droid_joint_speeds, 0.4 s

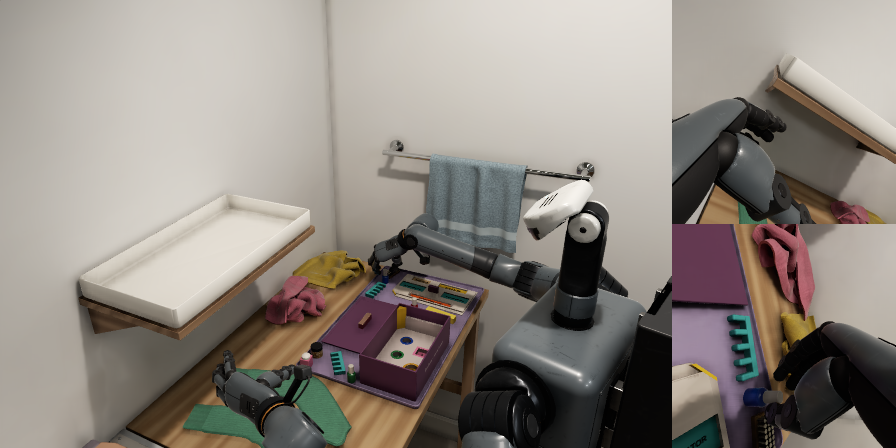R joints 41 46 -22 70 53 -55 -41, 754 -391 59, 33 -33 -88, 72 69 1, 25, tips 17 26 123, 25 67 124, 6 68 125, -13 40 67. L joints -28 48 46 124 -83 43 -133, 458 359 311, 57 -77 -28, -81 -57 -10, 96, tips 17 13 122, 29 -106 123, 6 -107 125, -18 -107 121. Torso joints 558. Base. Camera -204 837 974, 62 -65 -43, -74 -67 -4

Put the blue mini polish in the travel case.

[0.03, -0.03, -0.03, -0.11, 0.01, 0.04, -0.05, 0.73, 0.000, 0.000, 0.000, 0.000, 0.000, 0.000, 0.000, 0.000, 0.000, 0.000, 0.000, 0.000, 0.00, 0.00, 0.00, 0.00, 0.00, 0.00, 0.00, 0.00, 0.000, 0.000, 0.000, 0.000, 0.000, 0.000, 0.000, 0.000, 0.000, 0.000, 0.000, 0.000, 0.000, 0.000, 0.000, 0.000]
